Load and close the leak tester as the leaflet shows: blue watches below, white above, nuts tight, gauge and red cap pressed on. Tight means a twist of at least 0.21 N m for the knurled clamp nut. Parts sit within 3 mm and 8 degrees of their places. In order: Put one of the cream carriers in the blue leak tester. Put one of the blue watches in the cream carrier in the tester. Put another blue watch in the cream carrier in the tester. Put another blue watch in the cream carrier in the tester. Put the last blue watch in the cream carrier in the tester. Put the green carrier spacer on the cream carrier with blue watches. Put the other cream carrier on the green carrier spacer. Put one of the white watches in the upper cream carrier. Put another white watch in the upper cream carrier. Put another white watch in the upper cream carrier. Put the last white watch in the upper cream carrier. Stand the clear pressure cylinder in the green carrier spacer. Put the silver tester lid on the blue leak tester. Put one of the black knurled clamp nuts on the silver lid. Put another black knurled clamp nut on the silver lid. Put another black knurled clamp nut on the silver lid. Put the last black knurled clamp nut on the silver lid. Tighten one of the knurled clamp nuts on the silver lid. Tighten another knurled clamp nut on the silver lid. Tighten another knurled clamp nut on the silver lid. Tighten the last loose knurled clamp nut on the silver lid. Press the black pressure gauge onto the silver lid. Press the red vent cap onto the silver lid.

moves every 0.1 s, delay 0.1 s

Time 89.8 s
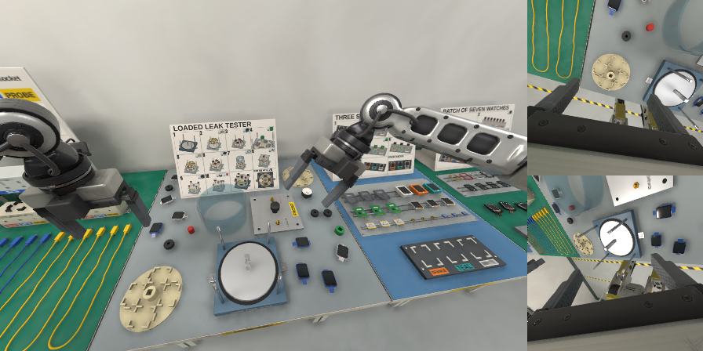C539 R528576323452586482586550506110e611539289 L425578301500600500597500524110e376530249 E492540

R531508518509497478500e493488508
R528504517508498480500e494489507
R526501515507499483500e496489505
R522498513506500486500
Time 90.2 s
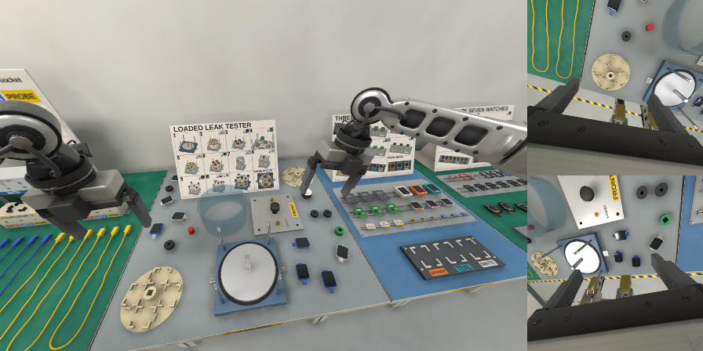C539 R541580331482598493597519515110e609534292 L425578301500600500597500524110e376530249 E492540

R518497510505500488500
R513497508504500491500
R509498506502500494500
R505499503501500497500
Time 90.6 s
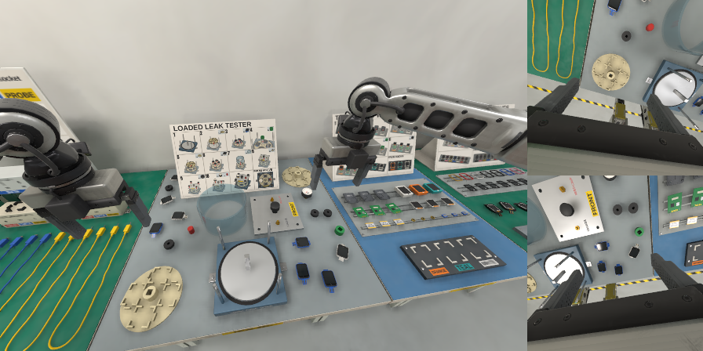C539 R548578335498600500599502515110e608531294 L425578301500600500597500524110e376530249 E492540

hold
hold
hold
E506512
E517536
